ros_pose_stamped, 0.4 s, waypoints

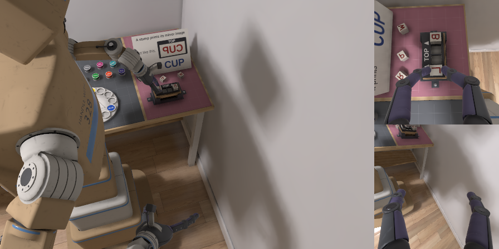R 254 -320 259, 55 53 -64, 82 -51 27, 126, tips 0 -74 146, 0 74 147. L 368 293 81, 48 1 -88, 1 -100 0, 19, tips 0 17 145, 0 -19 145. Base. Camera 177 -552 1090, 21 51 -83, 95 -30 6
right_pose: {position: {x: 0.2543, y: -0.3196, z: 0.2585}, orientation: {x: -0.765, y: -0.487, z: -0.413, w: 0.085}}
right_gripper: {position: 0.1261}
right_thumb: {thumb_x: 0.0000, thumb_y: -0.0744, thumb_z: 0.1461}
right_index: {index_x: 0.0000, index_y: 0.0736, index_z: 0.1467}
left_pose: {position: {x: 0.3684, y: 0.2932, z: 0.0811}, orientation: {x: -0.969, y: -0.007, z: -0.247, w: 0.001}}
left_gripper: {position: 0.0190}
left_thumb: {thumb_x: 0.0000, thumb_y: 0.0170, thumb_z: 0.1446}
left_index: {index_x: 0.0000, index_y: -0.0186, index_z: 0.1453}
base: {forward: 0.0000, left: 0.0000, turn_left: 0.000}

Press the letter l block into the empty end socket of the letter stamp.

right_pose: {position: {x: 0.2542, y: -0.3197, z: 0.2585}, orientation: {x: -0.765, y: -0.487, z: -0.412, w: 0.085}}
left_pose: {position: {x: 0.3687, y: 0.2931, z: 0.0750}, orientation: {x: -0.969, y: -0.007, z: -0.248, w: 0.001}}
left_gripper: {position: 0.0043}
left_thumb: {thumb_x: 0.0000, thumb_y: -0.0111, thumb_z: 0.1292}
left_index: {index_x: 0.0000, index_y: 0.0221, index_z: 0.1205}
base: {forward: -0.0001, left: 0.0001, turn_left: 0.000}
